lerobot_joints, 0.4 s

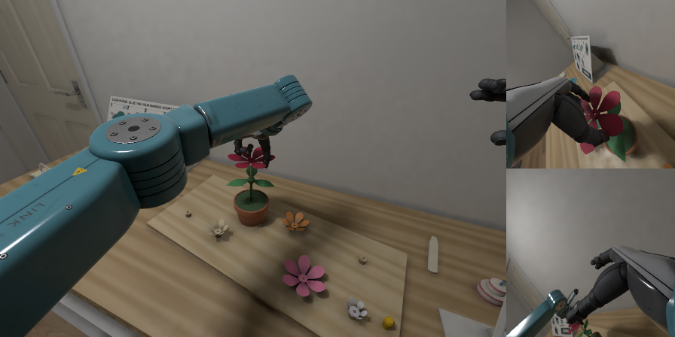R joints 39 43 7 126 75 -50 76, 502 -211 457, 26 97 -3, 94 -24 23, 96, tips 15 -12 123, 21 106 124, 4 106 125. L joints 105 -1 -94 38 57 -98 109, 684 141 236, 15 -1 -99, -33 -94 -4, 46, tips 15 -6 124, 15 -90 125, 6 -44 71. Torso joints 274. Base. Camera 168 20 549, 82 19 -54, 22 -97 0
{"right_j1.pos": 39.0, "right_j2.pos": 42.8, "right_j3.pos": 6.7, "right_j4.pos": 125.7, "right_j5.pos": 74.5, "right_j6.pos": -49.5, "right_j7.pos": 76.1, "right_grip.pos": 100, "right_thumb_x.pos": 15.0, "right_thumb_y.pos": -11.9, "right_thumb_z.pos": 123.1, "right_index_x.pos": 21.2, "right_index_y.pos": 105.6, "right_index_z.pos": 124.3, "right_middle_x.pos": 4.0, "right_middle_y.pos": 106.2, "right_middle_z.pos": 125.3, "left_j1.pos": 105.4, "left_j2.pos": -1.5, "left_j3.pos": -93.6, "left_j4.pos": 37.8, "left_j5.pos": 57.3, "left_j6.pos": -98.5, "left_j7.pos": 108.6, "left_grip.pos": 48, "left_thumb_x.pos": 15.4, "left_thumb_y.pos": -5.5, "left_thumb_z.pos": 124.1, "left_index_x.pos": 15.4, "left_index_y.pos": -90.1, "left_index_z.pos": 125.0, "left_middle_x.pos": 6.4, "left_middle_y.pos": -43.6, "left_middle_z.pos": 71.4, "t1.pos": 274.2, "forward.pos": 0.0, "left.pos": 0.0, "turn_left.pos": 0.0}

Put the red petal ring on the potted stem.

{"right_j1.pos": 39.0, "right_j2.pos": 42.8, "right_j3.pos": 6.7, "right_j4.pos": 125.7, "right_j5.pos": 74.5, "right_j6.pos": -49.5, "right_j7.pos": 76.1, "right_grip.pos": 100, "right_thumb_x.pos": 15.0, "right_thumb_y.pos": -11.9, "right_thumb_z.pos": 123.1, "right_index_x.pos": 21.2, "right_index_y.pos": 105.6, "right_index_z.pos": 124.3, "right_middle_x.pos": 4.0, "right_middle_y.pos": 106.1, "right_middle_z.pos": 125.3, "left_j1.pos": 104.0, "left_j2.pos": -1.3, "left_j3.pos": -93.5, "left_j4.pos": 37.7, "left_j5.pos": 56.9, "left_j6.pos": -97.5, "left_j7.pos": 108.3, "left_grip.pos": 45, "left_thumb_x.pos": 15.5, "left_thumb_y.pos": -7.8, "left_thumb_z.pos": 124.2, "left_index_x.pos": 15.4, "left_index_y.pos": -87.5, "left_index_z.pos": 125.2, "left_middle_x.pos": 6.4, "left_middle_y.pos": -43.6, "left_middle_z.pos": 71.5, "t1.pos": 274.2, "forward.pos": 0.0, "left.pos": 0.1, "turn_left.pos": 0.0}
